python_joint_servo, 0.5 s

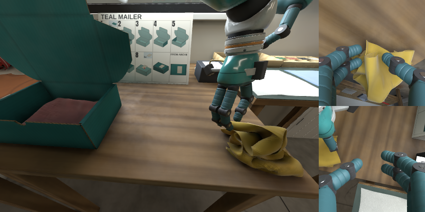R joints 63 87 -45 95 118 -77 22, 472 -330 183, 1 47 -88, 100 -3 -1, 28, tips 0 -23 146, 12 22 147, -12 22 147. L joints 108 -7 -91 51 -68 73 0, 343 -232 48, -27 -6 -96, 26 -96 -1, 30, tips 0 24 145, 12 -23 147, -12 -23 147. Torso joints 447. Base. Head -12 38. Camera 190 -18 241, 77 -16 -61, -21 -98 0
right.servo_j([1.107, 1.527, -0.793, 1.657, 2.065, -1.338, 0.386])
right.gripper.move(0.028)
right.move_thumb(0.000, -0.023, 0.146)
right.move_index(0.012, 0.022, 0.147)
right.move_middle(-0.012, 0.022, 0.147)
left.servo_j([1.877, -0.119, -1.586, 0.891, -1.185, 1.280, -0.002])
left.gripper.move(0.030)
left.move_thumb(0.000, 0.024, 0.145)
left.move_index(0.012, -0.023, 0.147)
left.move_middle(-0.012, -0.023, 0.147)
torso.move(0.447)
base.move(0.000, 0.000, 0.000)
head.move(-0.210, 0.662)

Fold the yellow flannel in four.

right.move_index(0.012, 0.021, 0.146)
left.servo_j([1.878, -0.118, -1.591, 0.932, -1.191, 1.263, 0.036])
